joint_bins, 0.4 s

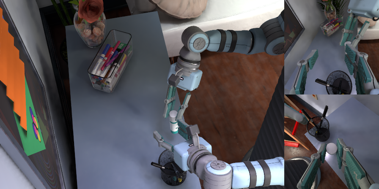R joints 24 0 84 -153 86 -44, 498 -102 838, 35 47 -81, 75 -66 -6, 23. L joints 31 -5 65 54 -73 94, 528 -14 890, 32 -82 -47, -95 -25 -20, 64. Torso joints 368. Camera 619 504 1894, -3 -55 -84, -99 16 -7

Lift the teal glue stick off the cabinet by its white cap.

141 131 136 133 131 187 0 119 124 130 131 146 138 135 128
